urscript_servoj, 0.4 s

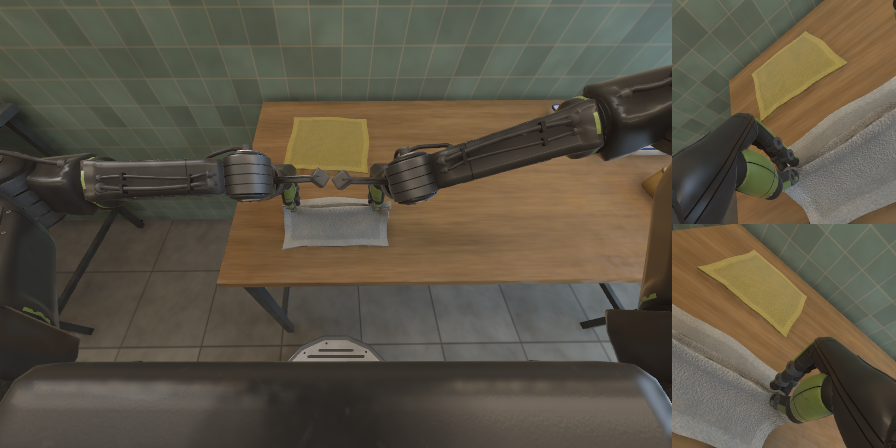R joints 106 31 -123 123 46 -67 107, 451 -92 82, 2 2 -100, 100 1 2, 1, tips 15 33 125, 24 48 125, 6 50 125, -10 43 56, -22 42 51. L joints 80 41 -94 124 42 -80 88, 449 101 81, 0 -5 -100, -100 1 0, 1, tips 16 -33 125, 25 -48 125, 6 -50 125, -10 -43 56, -22 -42 51. Torso joints 406. Base. Head 0 57. Camera 93 0 541, 54 0 -84, 0 -100 0
servoj([1.8573, 0.5456, -2.1468, 2.1512, 0.8073, -1.1623, 1.8737]) # right
rq_move(252) # right
set_thumb([0.015, 0.033, 0.125]) # right
set_index([0.024, 0.048, 0.125]) # right
set_middle([0.006, 0.050, 0.125]) # right
set_ring([-0.010, 0.043, 0.056]) # right
set_little([-0.022, 0.042, 0.051]) # right
servoj([1.4046, 0.7219, -1.6319, 2.1591, 0.7284, -1.3945, 1.5381]) # left
rq_move(252) # left
set_thumb([0.016, -0.033, 0.125]) # left
set_index([0.025, -0.048, 0.125]) # left
set_middle([0.006, -0.050, 0.125]) # left
set_ring([-0.010, -0.043, 0.056]) # left
set_little([-0.022, -0.042, 0.051]) # left
set_torso([0.406])
set_base([0.000, 0.000, 0.0000])
set_head([-0.0016, 0.9987])

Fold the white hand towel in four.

servoj([1.9574, 0.5647, -2.1162, 2.1755, 0.9288, -1.1672, 1.8219]) # right
rq_move(255) # right
set_thumb([0.017, 0.056, 0.117]) # right
set_index([0.020, 0.038, 0.121]) # right
set_middle([0.005, 0.042, 0.121]) # right
set_ring([-0.011, 0.042, 0.056]) # right
servoj([1.4762, 0.7255, -1.5741, 2.1664, 0.8411, -1.4294, 1.4890]) # left
rq_move(255) # left
set_thumb([0.017, -0.054, 0.118]) # left
set_index([0.021, -0.039, 0.122]) # left
set_middle([0.005, -0.041, 0.121]) # left
set_little([-0.021, -0.041, 0.052]) # left
set_torso([0.407])
set_base([0.000, 0.000, 0.0001])
